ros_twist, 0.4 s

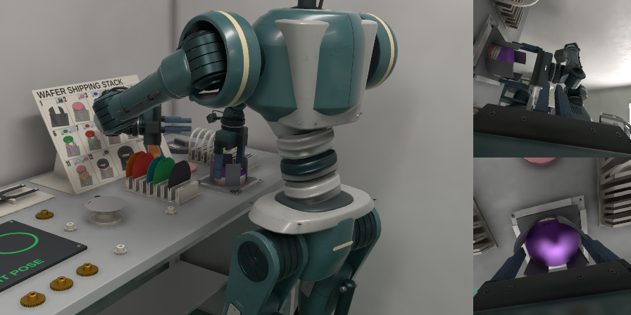R 390 -103 45, 5 2 -100, 35 -94 0, 110. L 461 -4 174, -57 -82 1, 1 0 100, 12. Base. Camera -782 848 533, 74 -61 -29, -63 -77 4

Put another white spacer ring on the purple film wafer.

right_twist: {linear: {x: -0.001, y: 0.000, z: 0.085}, angular: {x: 0.00, y: 0.00, z: 0.00}}
right_gripper: {position: 0.110}
left_twist: {linear: {x: -0.014, y: 0.032, z: 0.000}, angular: {x: 0.10, y: -0.27, z: 0.00}}
left_gripper: {position: 0.012}
cmd_vel: {linear: {x: 0.000, y: 0.000}, angular: {z: 0.000}}
